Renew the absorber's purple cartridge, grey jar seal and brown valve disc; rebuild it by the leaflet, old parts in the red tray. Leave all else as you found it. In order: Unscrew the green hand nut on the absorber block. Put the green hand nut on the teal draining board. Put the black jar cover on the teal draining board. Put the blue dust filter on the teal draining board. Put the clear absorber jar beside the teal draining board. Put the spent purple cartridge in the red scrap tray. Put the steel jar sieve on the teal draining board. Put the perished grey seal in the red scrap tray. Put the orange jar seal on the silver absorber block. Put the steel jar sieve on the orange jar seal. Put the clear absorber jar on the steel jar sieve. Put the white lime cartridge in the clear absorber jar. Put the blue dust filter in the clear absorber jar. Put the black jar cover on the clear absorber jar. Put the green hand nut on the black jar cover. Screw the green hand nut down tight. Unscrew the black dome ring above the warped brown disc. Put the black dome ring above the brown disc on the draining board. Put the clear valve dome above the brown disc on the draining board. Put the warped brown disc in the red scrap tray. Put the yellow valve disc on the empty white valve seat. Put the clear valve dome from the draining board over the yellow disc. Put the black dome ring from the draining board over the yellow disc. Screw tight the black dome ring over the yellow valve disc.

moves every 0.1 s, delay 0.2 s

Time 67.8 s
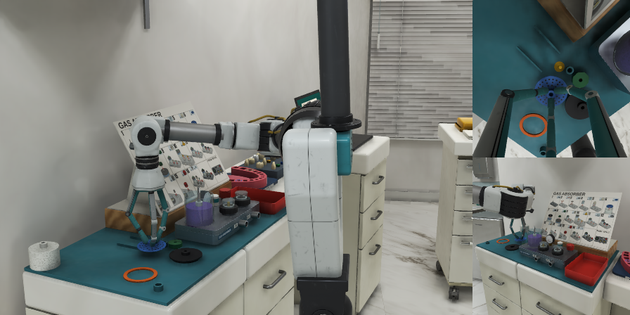C514 R443657639500600500598500479014t500487698i511507699m488507699e528592664

R500506499
R501504499
hold
hold
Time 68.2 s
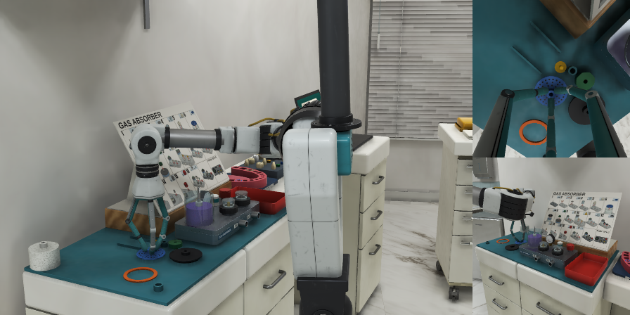C514 R442662638500600500597500476014t500487698i511507699m488507699e528594664

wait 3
R501499499
R501499500
hold
hold
R501499499
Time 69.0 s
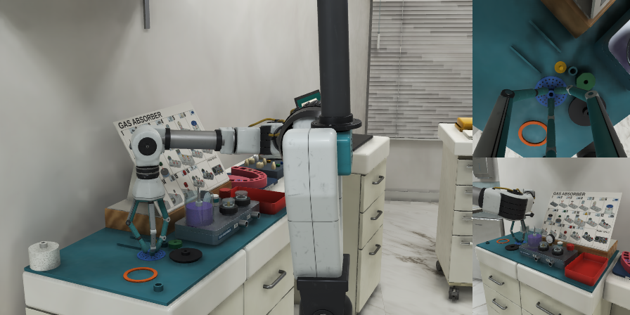C514 R443662638500600500597500476014t500487698i511507699m488506699e528594664

hold
Rt500508498i488494496m514492494
Rt500503499i496498498m505497498
Rt500499500i501500500m499500500
Rt500499500i501501500m499501500
Rt500498500i501501500m499501500
Rt500498500i502501500m498501500
Rt500497500i503502500m497502500
Rt500498500
hold
